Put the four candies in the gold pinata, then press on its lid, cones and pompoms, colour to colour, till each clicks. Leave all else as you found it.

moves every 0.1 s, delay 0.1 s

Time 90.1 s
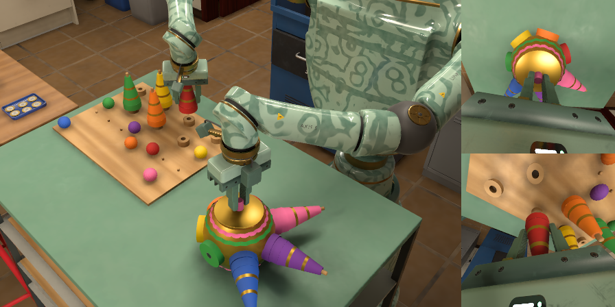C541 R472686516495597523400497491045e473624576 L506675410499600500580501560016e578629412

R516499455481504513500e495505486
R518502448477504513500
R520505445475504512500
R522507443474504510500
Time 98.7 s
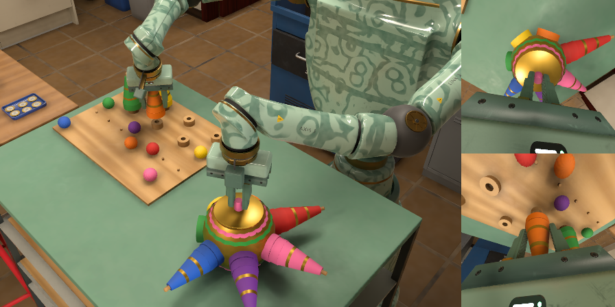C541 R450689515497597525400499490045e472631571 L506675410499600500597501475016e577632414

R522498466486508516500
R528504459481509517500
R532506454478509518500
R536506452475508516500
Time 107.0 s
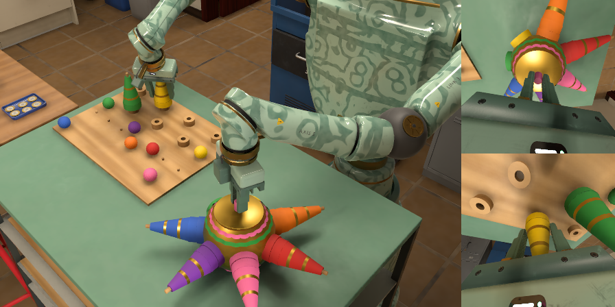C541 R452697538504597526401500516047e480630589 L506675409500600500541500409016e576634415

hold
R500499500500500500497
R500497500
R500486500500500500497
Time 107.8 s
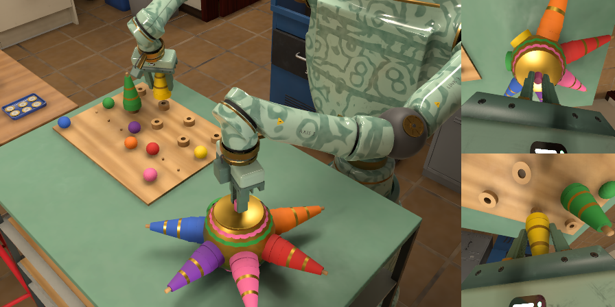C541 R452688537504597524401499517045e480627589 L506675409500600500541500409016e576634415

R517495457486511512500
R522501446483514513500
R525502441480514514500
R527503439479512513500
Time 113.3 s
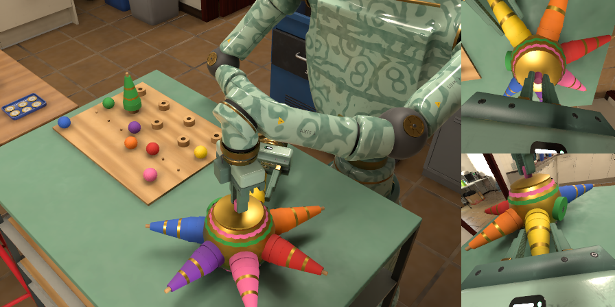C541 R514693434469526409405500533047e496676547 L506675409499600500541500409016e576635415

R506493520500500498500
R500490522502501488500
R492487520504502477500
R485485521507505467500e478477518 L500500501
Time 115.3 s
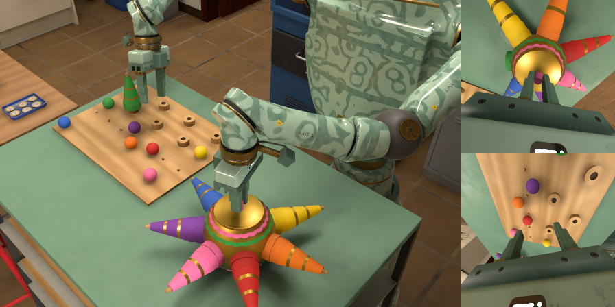C541 R451679508501594467548528583061e481622592 L506675409501600500455501411016e576636417

R464496547508520488500
R469498540507517489500
R477502530506514492500
R487510518504508496500
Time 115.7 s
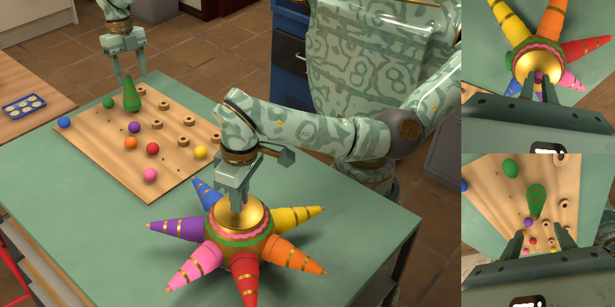C541 R435677528512596476575507566061e480622591 L506675409500600501454501411016e576636417

R495516507
R499512501
hold
R501500499
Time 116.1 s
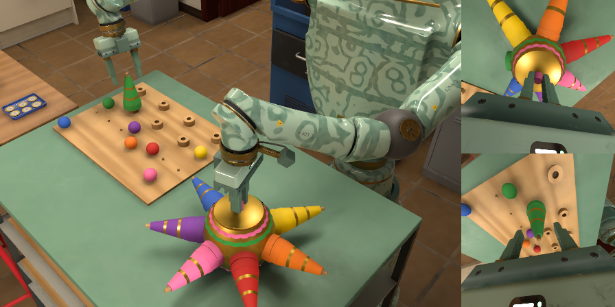C541 R430682535516596479581500558061e480624590 L506675409500600501454501411016e575636417

hold
R500502500500500500497
R500509500
R500518499
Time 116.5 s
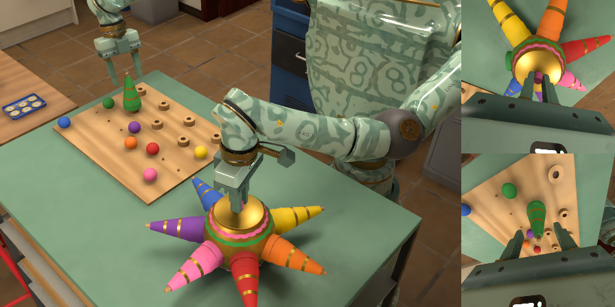C541 R430682535515597479581500558061e480624590 L506675409500600501454501411016e575636417

R500524499500500500497
R500527500
R501524500500500500497
R501518500
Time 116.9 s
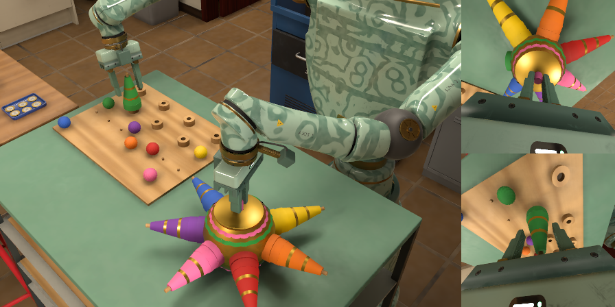C541 R430690534516596479581500558055e479627588 L506675409500600501454501411016e575636417

R501509500500500501497
R500502500
R500500501501500500497
R500500500
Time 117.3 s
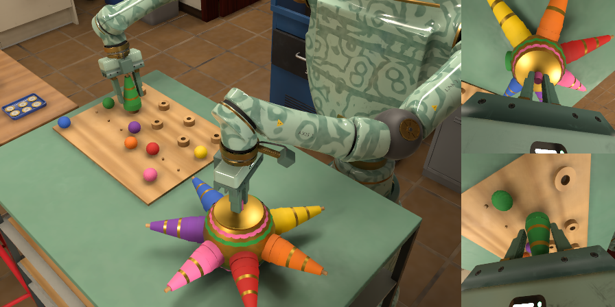C541 R430697534515597479581500558049e479628588 L506675409500600501454501411016e575636417

R500499500500500500497
hold
R500497500500500500497
R500486500
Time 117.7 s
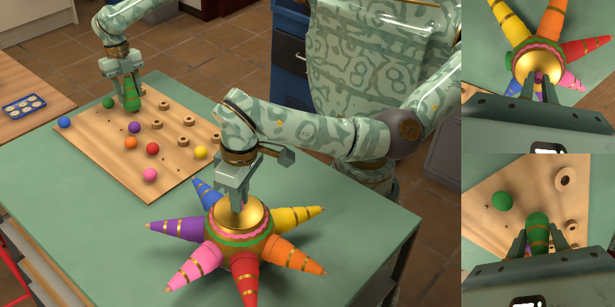C541 R430697534515597479581500558046e479629588 L506675409500600501454501411016e575636417

R501474499500500501497
R504472495499498502500 L501503501
R509479488499494504500
R518489475499486510497
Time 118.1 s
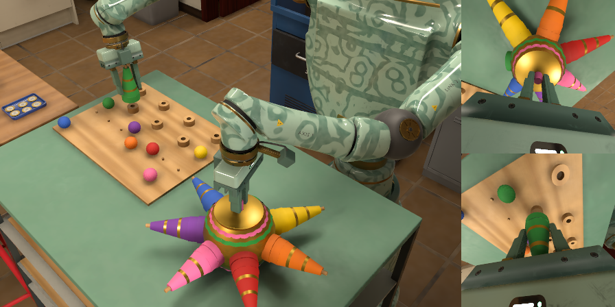C541 R430690534514597479581501559045e480625590 L506675409500600501454501411016e575636417

R526497463498480515500
R533502454498475518500
R537505450498473519500
R539506449497472520500
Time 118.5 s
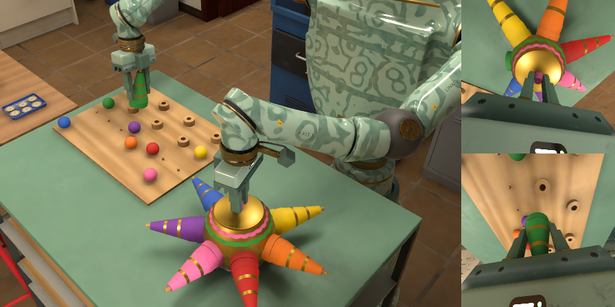C541 R441686519500598479559517579045e480624591 L506675409500600500454501411016e575636417

R540505451496472520500e495513488
R543505451495472520500
R543505451494473520500
R545506452493473521500
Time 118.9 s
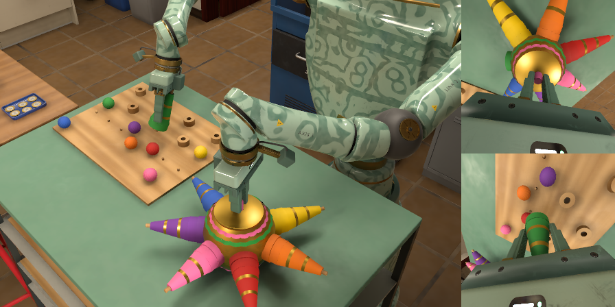C541 R459688497480593470514533593045e478631586 L506675409500600501454501411016e575636417

R545506454493474522500
R547506456492475523500
R549505456491475524500
R550505458490475526500
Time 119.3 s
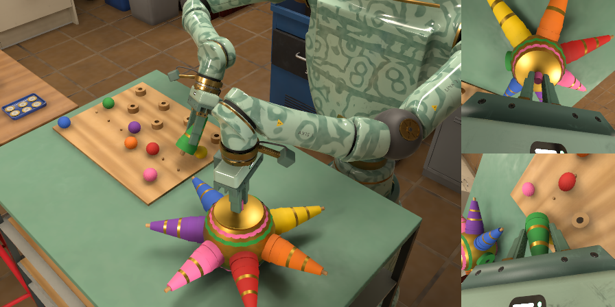C541 R479691477467580450466539585045e478646575 L506675409500600501454501411016e575636417

R552505460489474528500
R552504464488474529500
R551503467487475530500
R546503471487479530500e515522480
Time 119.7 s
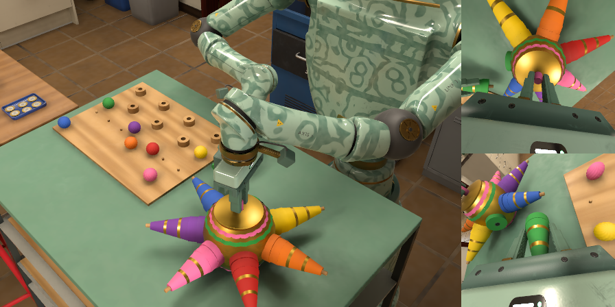C541 R501693459463555425423528558045e485663563 L506675409500600500454501411016e575636417

R539502475488483527500
R524502479492489518500
R509502483496495510500
R500501490499498504500
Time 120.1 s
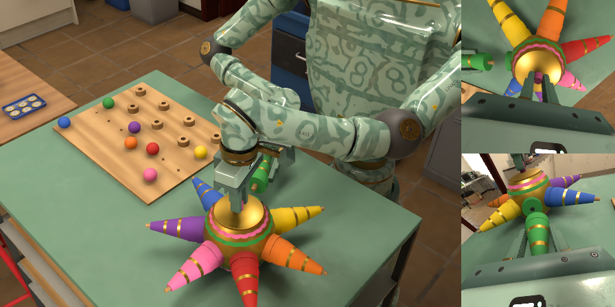C541 R518693448468528409406503534045e491671554 L506675409500600500454501411016e575636417

hold
hold
hold
R497500494499501500500 L501505501
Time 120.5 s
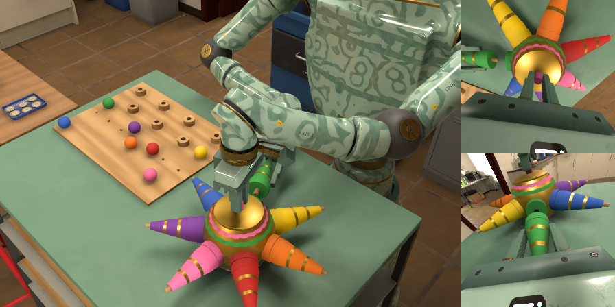C541 R518693445469526409405500532045e491671552 L506675409500600500454501411016e575636417

R495500487 L501507501
R495500485 L501509501
R495500487 L501511501
R495500488499500500500
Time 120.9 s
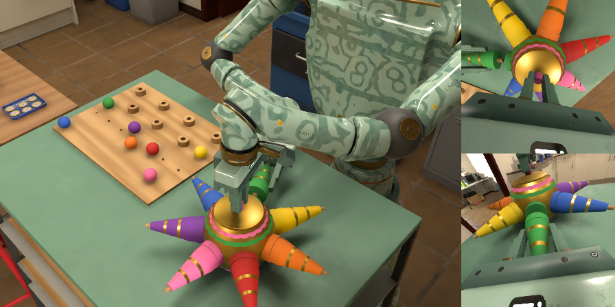C541 R517693441468525409406500533045e491672549 L506675409500600500454500411016e575636417

R495500488
R496500489500500500500
R496500490
R496500491 L501511502
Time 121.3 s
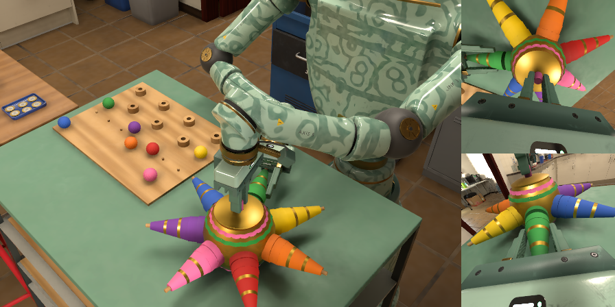C541 R515693436468524408406500533045e491671545 L506675409500600500454500411016e575636417

R496500491 L502511504
R495500489
R495500488
R495500488
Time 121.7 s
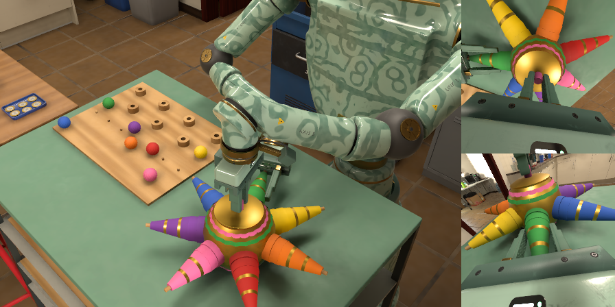C541 R515693434468525408406500533046e491671544 L506675409500600499454499411016e576637417

L501511504502500499500
hold
hold
R497500495 L500510503
R499500501 L500509502
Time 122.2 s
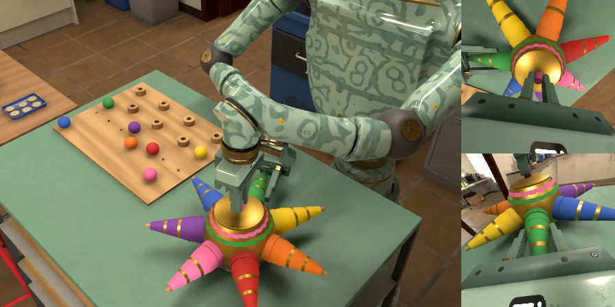C541 R515693434468525408406500533046e491671544 L506675409499600498455498411016e576637417

R500500502 L501508501
L501508501
hold
hold
R500500502500500501510 L501506501
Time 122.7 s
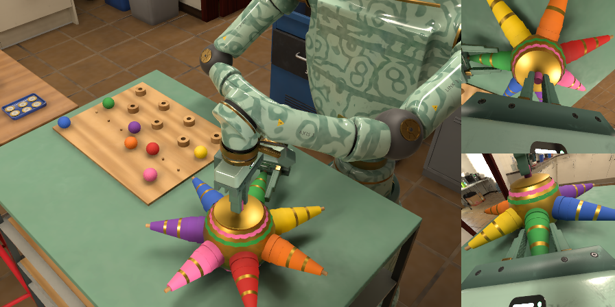C541 R515693434468525409406500533046e491671544 L506675409500600500454500411016e576637417

R501500503500500501516 L501504501
R503496511 L501503501
R505492520499500498500
R501490521501502488500e493493517
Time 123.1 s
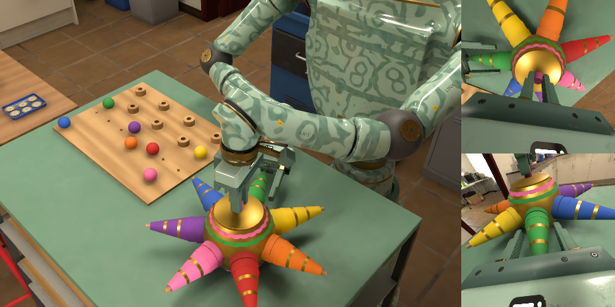C541 R515693436468525409406500533062e491671546 L506675409500600500454500411016e576637417

R495489519503504476497
R489488518505507465500 L501501501
R485487519507510459497 L501499502501499499500
R480487523509514458500 L501498502501495499500
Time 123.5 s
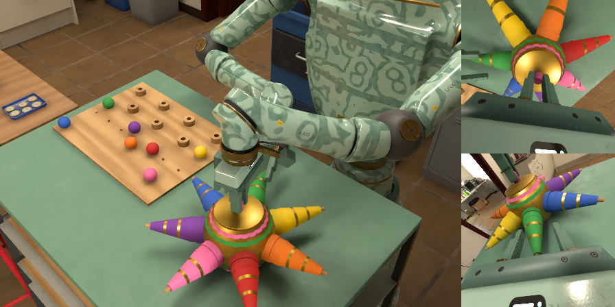C541 R514689444472535411410522537059e487667554 L506675409500600500454500411016e576637417

R475490527510517459497 L500498501500491500500
R466494532511520461500 L501498500500488500500
R458498537512522464497 L501498500500487500500
R453502539512522469500 L500498501500488500500
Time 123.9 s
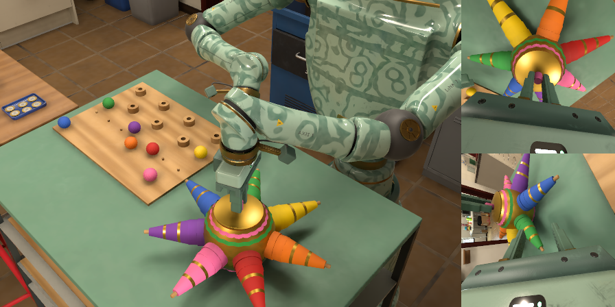C541 R502684456486563424455564562053e480655564 L506675409500600500465500406016e576636417

R451504540511522474500 L500499501500490500500
R450505541511522478500 L501500501500494500500
R451505542510521480500 L501502500
R452505542508521481500 L501503500
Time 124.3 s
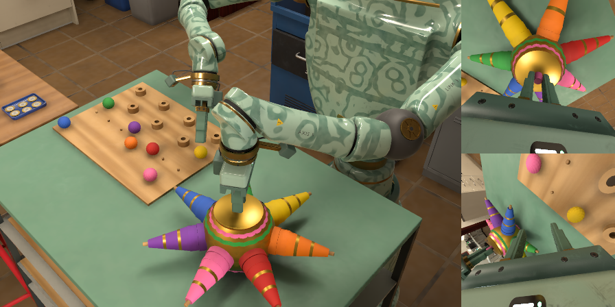C541 R483685471492578438500562578050e477638579 L506675409500600500479500402016e576636417

R453505543507522482500
R454505543507522483500
R455504543506521484500
R456504544505521485500
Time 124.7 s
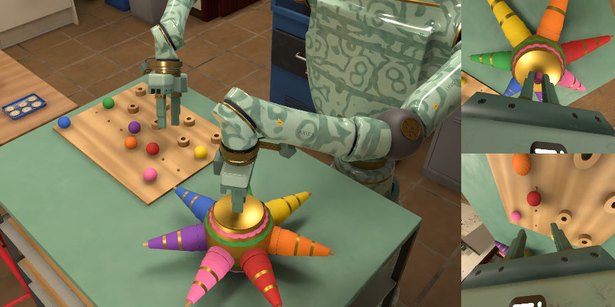C541 R460688492498587450547545576050e480628589 L506675409500600500480500402016e576636417

R456504545505522486500
R458503545503522487500
R459503546501521488500
R459502547500521488500
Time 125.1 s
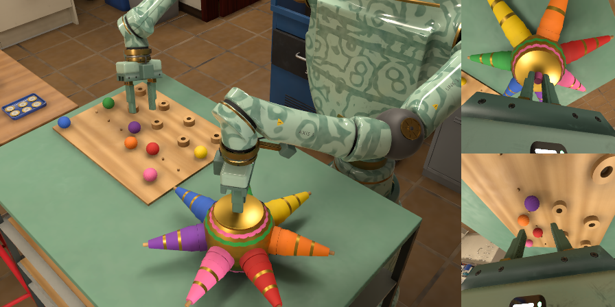C541 R441689511503590456577526558050e481623593 L506675409500600500480500402016e576636417

R459502546499520489500
R460503547497520489500
R462503547496520489500
R466503541497518490500
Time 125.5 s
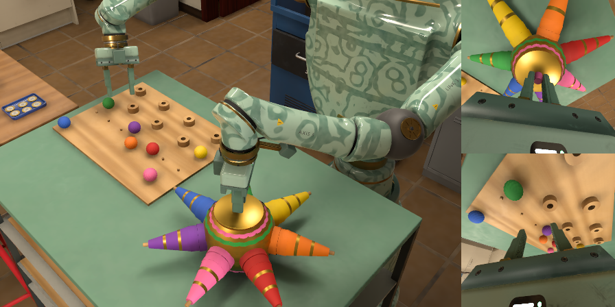C541 R423691532505588452594512531050e481624592 L506675409500600500480500402016e576636417

R472504532497514492500
R484509515499508495500
R494513501500504498500
R499509496
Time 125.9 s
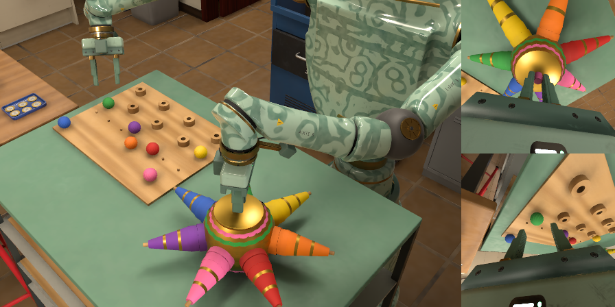C541 R411692545506585447599501512050e478631585 L506675409500600500480500402016e576636417

R500504498
hold
hold
hold
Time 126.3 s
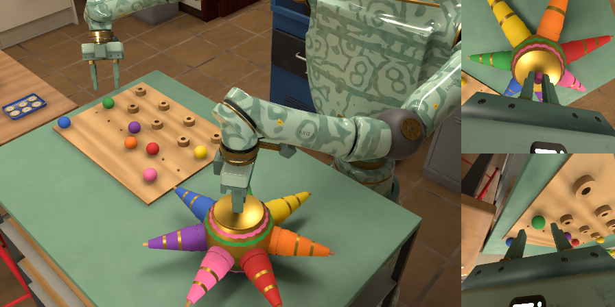C541 R411696545505585447600500510050e478632584 L506675409500600500480500402016e576636417

hold
R500499499
hold
R501499499
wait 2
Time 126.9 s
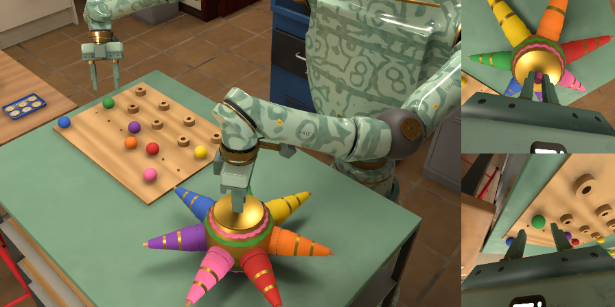C541 R411695544505585447600500510050e478632584 L506675409500600500480500402016e576636417

hold
R500506496
R501512492e497503494
R501517488
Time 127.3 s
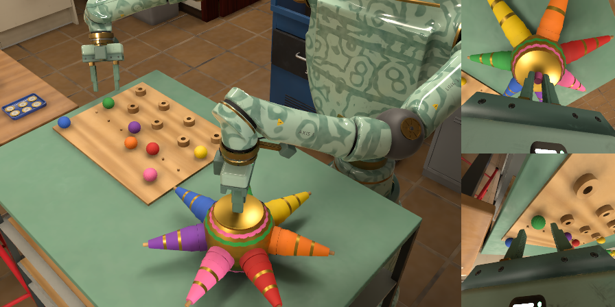C541 R411697543505585447600500510050e478633583 L506675409500600500480500402016e576636417

R501519488
R502517489
R501512492
R501506496
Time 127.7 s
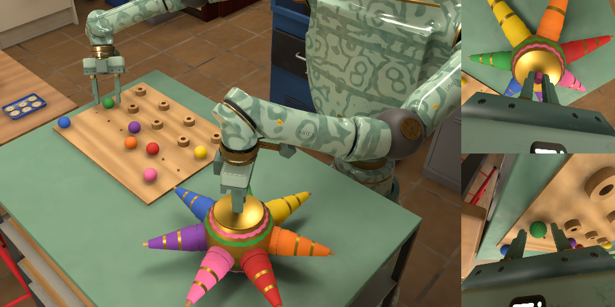C541 R411704538505585447600500510050e477636580 L506675409500600500480500402016e576636417

R500502499
hold
R500499500500500500460
R500499500500500500460
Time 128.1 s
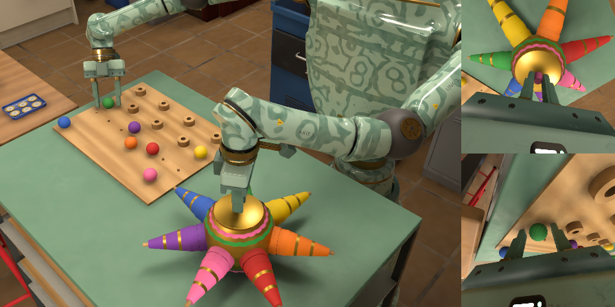C541 R411706538505585447600500510049e477637578 L506675409500600500480500402016e576636417

R500499500500500500464
hold
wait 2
R501490499500499501500
R504481496500497502500
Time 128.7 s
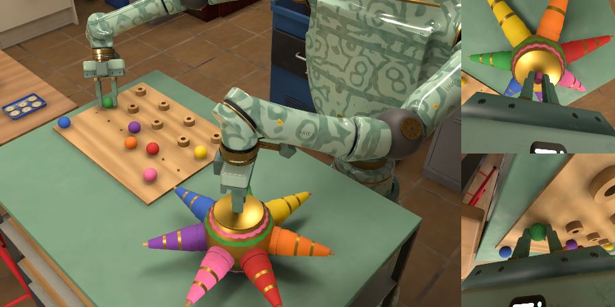C541 R411705537505585447600500510031e477637578 L506675409500600500480500402016e576636417

R514480487500489507500
R525485476500481513500
R535487466499473519500
R542487459499468522500
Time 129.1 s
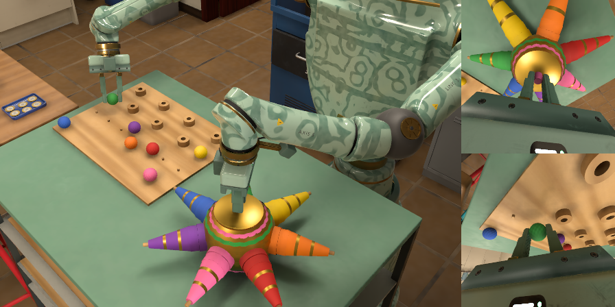C541 R419698530503586448594514530031e479630587 L506675409500600500480500402016e576636417

R545487457498466523500
R546489458498465523500
R548491459497465523500
R549492459497466523500
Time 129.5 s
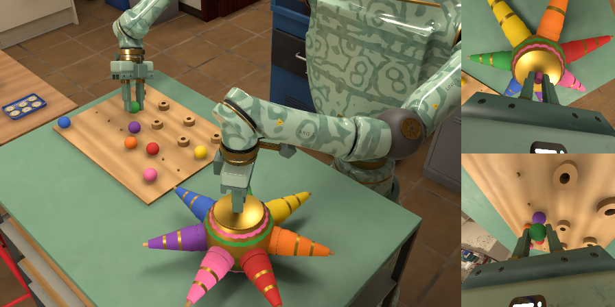C541 R438692512499585447558543569031e483623594 L506675409500600500480500402016e576636417

R550494460496466524500
R549496462495466524500
R549498465494466525500
R548500467494467525500
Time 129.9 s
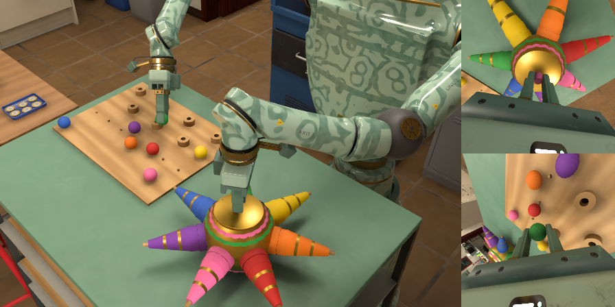C541 R457690497497581442507558581031e483623594 L506675409500600500480500402016e576636417

R548502468494467525500
R548504470493468526500e496518489
R547505473492469528500
R547505474491470530500
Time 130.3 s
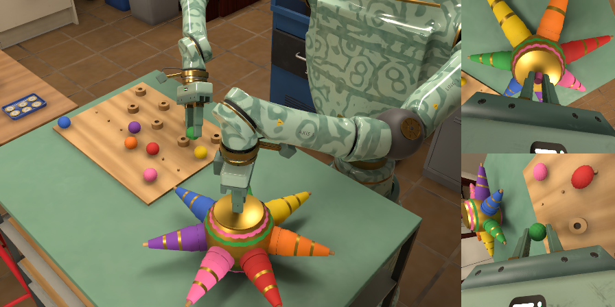C541 R481691482498573432440554559031e481631591 L506675409500600500480500402016e576636417

R547507476490472531500
R546508477489474532500
R543508479490478530500
R536506481491482527500
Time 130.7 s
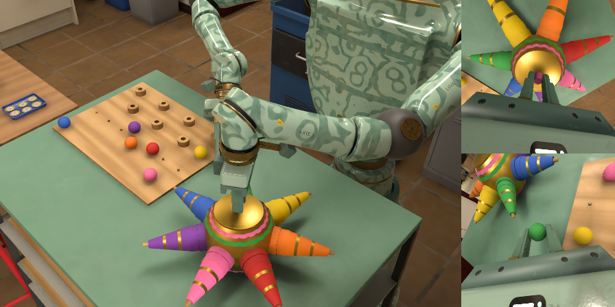C541 R501694472496560420405521521031e483644585 L506675409500600500480500402016e576636417

R522504482494489518500
R510502484497495508500
R503501490499498503500
R500500497
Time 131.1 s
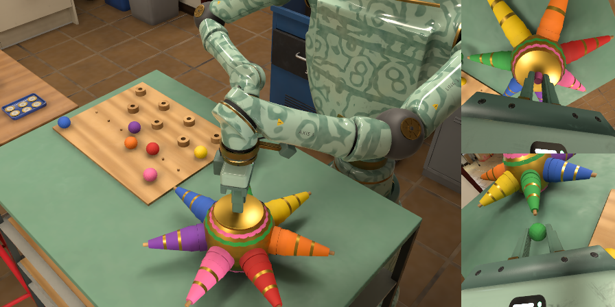C541 R509696465495553415400501507031e486656579 L506675409500600500480500402016e576636417

hold
hold
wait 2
R499498492 L501505501
R499496485499501500500 L501507501
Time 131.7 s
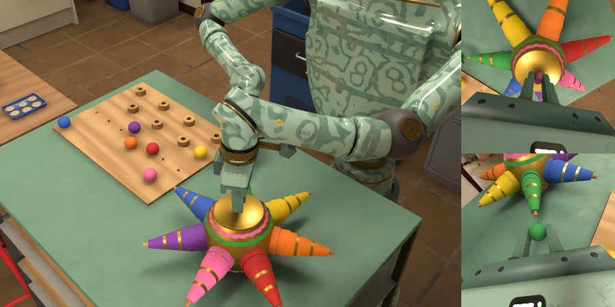C541 R509696464495553415400500506031e486657578 L506675409500600500480500402016e576636417

R499497486 L501508500
R499499490 L501509500
R499499490
R499500490 L501509501
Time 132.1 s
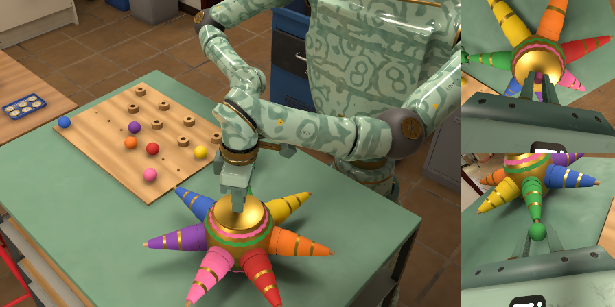C541 R509695459494552415400500507031e486659573 L506675409500600500480500402016e576636417

R499500490 L501509502
R499500491 L501509503
R500500491
R499499489
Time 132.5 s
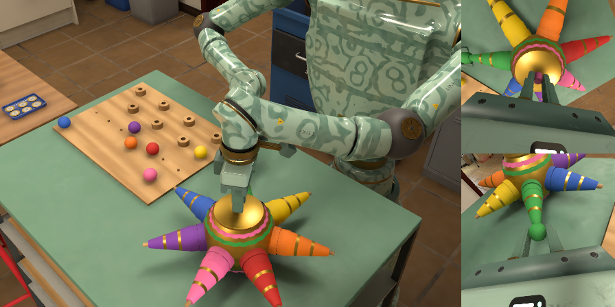C541 R509695456494553415400500507031e486661570 L506675409500600499480499402016e576636417

R499499488
hold
hold
hold
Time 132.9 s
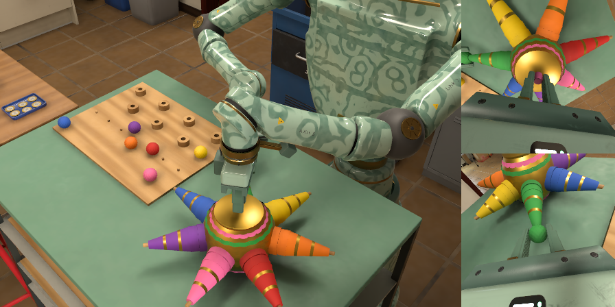C541 R509695455494553415400500507032e485661569 L506675409500600498480498402016e576636417

R500499497 L500509503
R500499500 L500508502
R500500501 L501508501
L501508501
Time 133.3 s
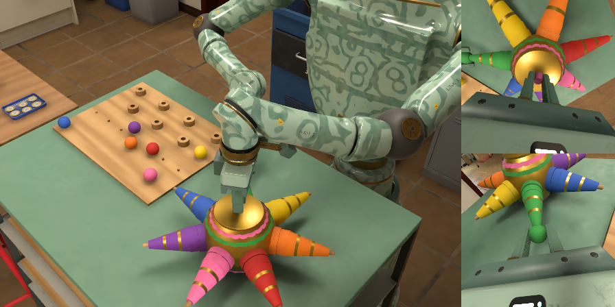C541 R509695455494553415400500507031e485661569 L506675409500600499480499402016e576636417

hold
hold
R501500501500499500510 L501506501
R501499503500499500519 L501504501
R500495511500500500500 L501503501
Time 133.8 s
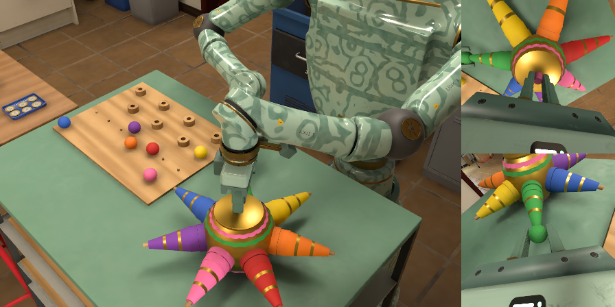C541 R509695455494552415400500507042e485661570 L506675409500600500480500402016e576636417

R500492520501501498500
R498492519503506489500
R493493513505512480500
R489493510507517472500 L500501501
